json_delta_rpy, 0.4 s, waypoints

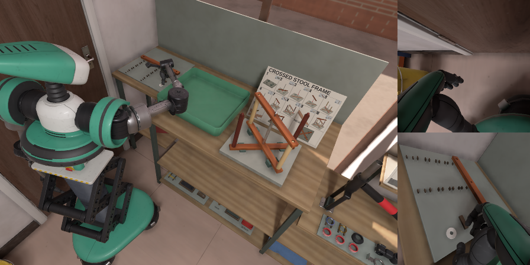R 669 -167 900, -2 9 -100, 94 33 1, 21, tips 16 21 107, 17 72 108, 6 44 74, -10 40 66, -21 39 60. L -5 334 321, 5 -47 -88, 40 -80 45, 96, tips 15 12 123, 21 -106 124, 4 -106 125, -13 -107 122, -28 -104 102. Base. Camera -491 -639 1829, 65 12 -75, 24 -97 6

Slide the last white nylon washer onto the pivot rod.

{"right": {"position": {"x": 0.8, "y": 2.7, "z": -4.4}, "rotation": {"roll": 0.0, "pitch": -0.1, "yaw": 0.0}, "grip": 0.23, "thumb": {"thumb_x": 0.0, "thumb_y": 0.2, "thumb_z": 0.3}, "index": {"index_x": -0.7, "index_y": 0.7, "index_z": 0.1}, "middle": {"middle_x": 0.0, "middle_y": 0.3, "middle_z": 0.4}, "ring": {"ring_x": -0.1, "ring_y": 0.0, "ring_z": 0.0}, "little": {"little_x": 0.3, "little_y": 0.7, "little_z": -0.3}}, "left": {"position": {"x": 0.0, "y": 0.2, "z": 0.0}}, "base": {"forward": 0.1, "left": 0.1, "turn_left": 0.0}}
